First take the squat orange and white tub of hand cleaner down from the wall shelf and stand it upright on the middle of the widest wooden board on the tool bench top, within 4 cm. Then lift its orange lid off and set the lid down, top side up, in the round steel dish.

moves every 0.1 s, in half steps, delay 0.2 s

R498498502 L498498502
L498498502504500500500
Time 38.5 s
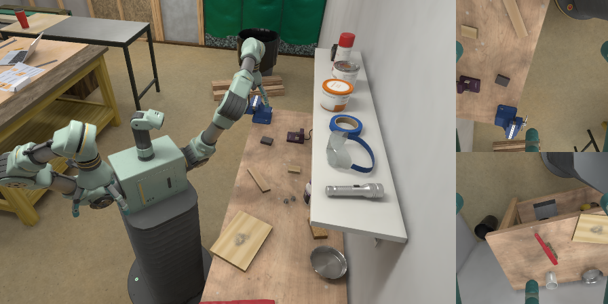C541 R407676395500600500584500554142t500418647i571541647m429541647e347653404 L523680546500600500416500446142t500582647i571459647m429459647e501649486

L502496502512500500500
L506496502520500502500
L512496498528500502500
L518496498536502504500
L522494498542502504500
L524492500548504504500
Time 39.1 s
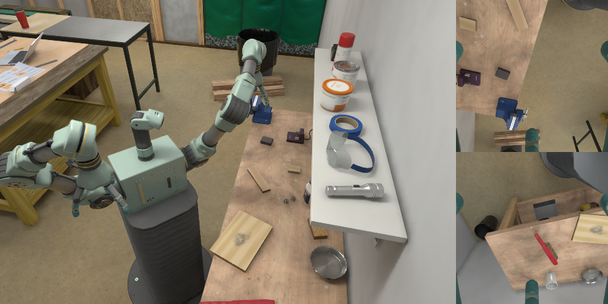C541 R407676395500600500584500554142t500418647i571541647m429541647e347653404 L524680547499599511416505446142t500582647i571459647m429459647e506654480

L524488502550504504500
L524484504550506504500
L524480506550506506500e544574446
L524476508550506506500e542572452
L522470508552506508500e540574456
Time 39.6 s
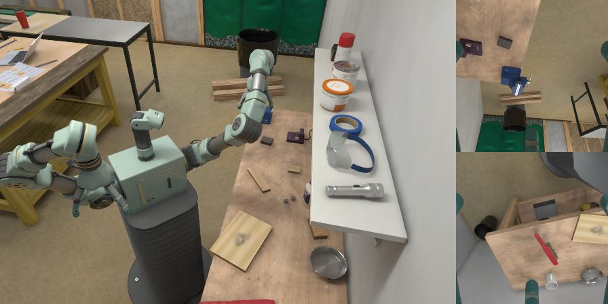C541 R407676395500600500584500554142t500418647i571541647m429541647e347653404 L529678547497591542414519452142t500582647i571459647m429459647e517668469

L522466510552506508500
L522462510552506508500
L524458510550508510500
L524454508550508510500
L524452508550506512500
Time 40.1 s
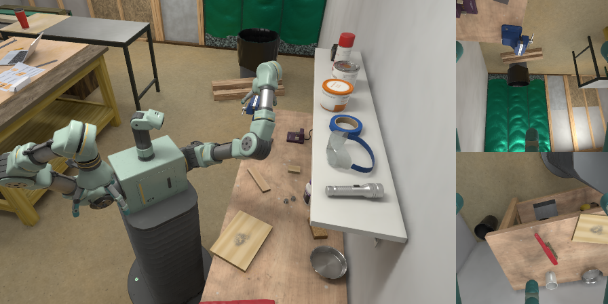C541 R407676395500600500584500554142t500418647i571541647m429541647e347653404 L534672550495571571411529464142t500582647i571459647m429459647e525682462

L524448508550506512500
L524444506550506512500
L524442504550506512500
L524438502550506514500e526558498
L526436502550504514500e526556502
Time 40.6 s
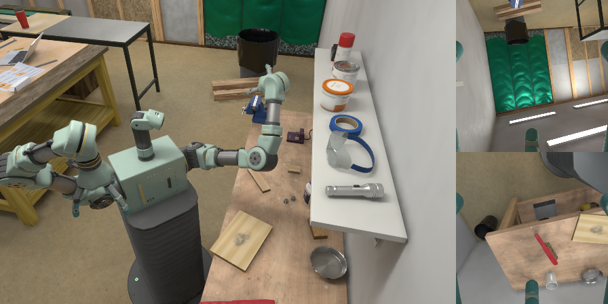C541 R407676395500600500584500554142t500418647i571541647m429541647e347653405 L539661552494542590407531479142t500582647i571459647m429459647e531694461

L526434500550504514500
L528432498550502514500
L528430498550502516500
L530428498550502516500
L530428498550502518500
